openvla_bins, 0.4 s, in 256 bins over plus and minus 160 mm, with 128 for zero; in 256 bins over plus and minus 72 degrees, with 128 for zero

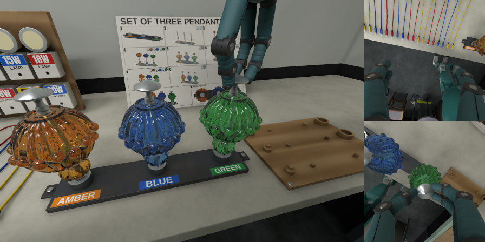R 80 -68 223, 1 85 53, 66 -40 63, 27, tips 0 -22 144, 12 21 146, -12 22 146. L -424 -49 -15, 0 85 53, 93 -20 31, 126, tips 0 75 145, 12 -74 147, -12 -74 147. Base. Head -18 32. Camera 242, 0 -85 -53

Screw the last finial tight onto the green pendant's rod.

128 127 128 128 130 129 25 128 128 128 128 128 128 128 128 128 128 128 128 128 128 128 255 128 128 128 128 128 128 128 128 128 128 128 128 128 128
